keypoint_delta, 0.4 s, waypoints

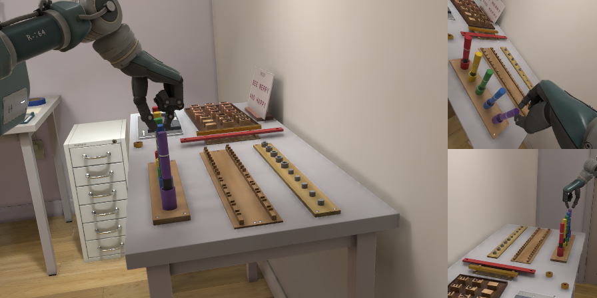R -128 195 811, 0 100 0, 81 0 59, 5, tips 15 32 124, 16 59 126, 6 43 74, -10 40 66, -21 39 59. Base. Camera 1177, -2 30 95, 100 7 0

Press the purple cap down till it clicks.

R501502500503501502496501497t500505500i501492500m500500500r500500500l500500500 B500500500
